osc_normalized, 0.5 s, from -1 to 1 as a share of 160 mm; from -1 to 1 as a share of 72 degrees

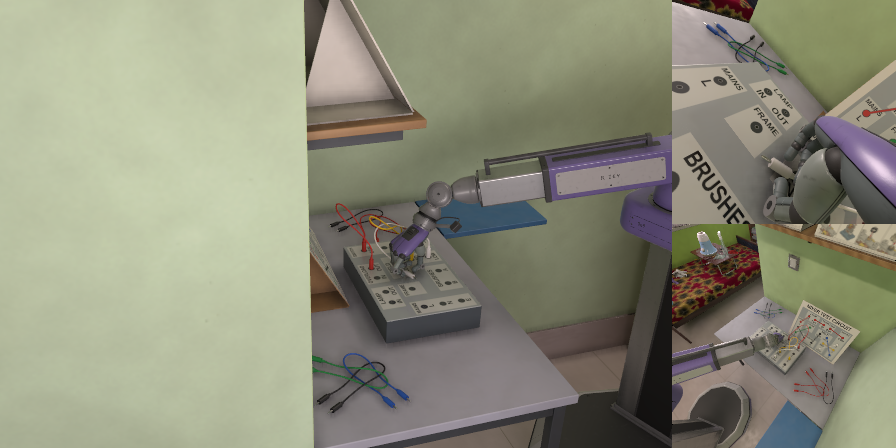R 591 -411 870, -3 0 -100, 100 -8 -3, 8, tips 17 28 104, 18 67 106, 6 36 87, -9 31 78, -19 32 71. Base. Camera 1762 848 1928, -53 -71 -47, -80 60 0

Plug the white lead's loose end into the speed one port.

[0.002, 0.001, -0.025, 0.000, 0.000, 0.000, 0.97, 0.001, 0.032, 0.003, 0.001, -0.030, -0.008, 0.000, 0.000, 0.000, 0.000, 0.000, 0.000, 0.000, 0.000, 0.000, 0.000, 0.000, 0.000]
